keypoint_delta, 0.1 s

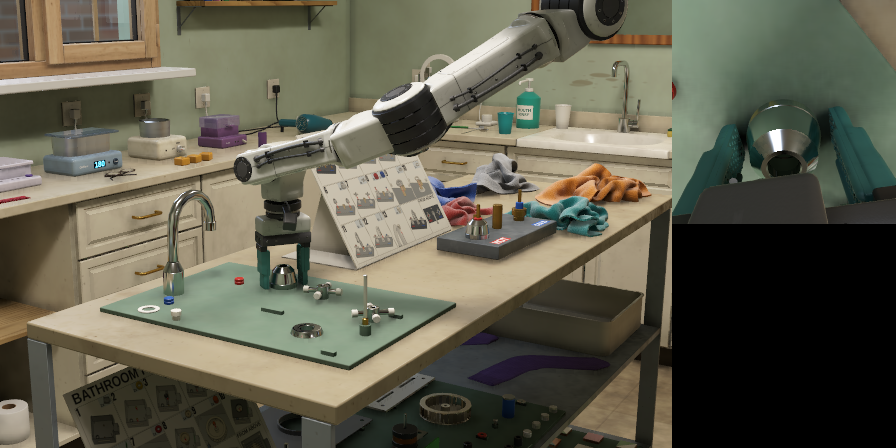R -100 507 1728, 0 100 0, 93 0 38, 65. Base. Camera 529, 0 23 97, 100 0 0

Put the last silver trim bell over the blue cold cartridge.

R499500499520500509482500494 B500500500
